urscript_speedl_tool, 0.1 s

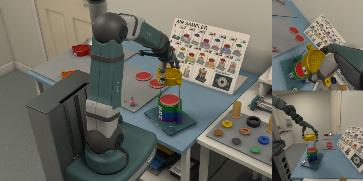R 88 849 1347, -2 100 -4, 49 4 87, 96, tips 14 -5 124, 22 111 121, 4 111 122. Base. Camera 1085, -3 56 83, 100 6 0

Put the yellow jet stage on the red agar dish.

speedl(in_tool([-0.002, 0.003, 0.036, 0.00, 0.00, 0.00]), a=5)
rq_move(28)
set_thumb([0.000, 0.000, 0.000])
set_index([0.000, 0.000, 0.000])
set_middle([0.000, 0.000, 0.000])
set_base([0.000, 0.000, 0.00])
